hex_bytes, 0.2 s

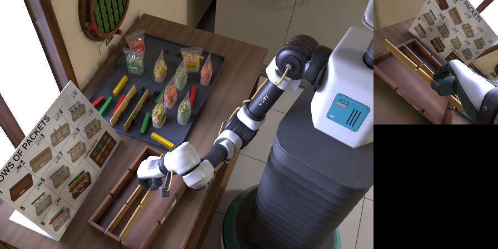R -103 1126 560, 4 100 -3, -95 5 31, 0, tips 16 43 123, 21 58 123, 4 55 120, -10 40 67, -22 39 60. Base. Camera 2044, 0 82 58, 100 0 0

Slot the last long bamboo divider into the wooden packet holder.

7FB804817800800800FFF800800800800800800800800800800800800800800800800800800
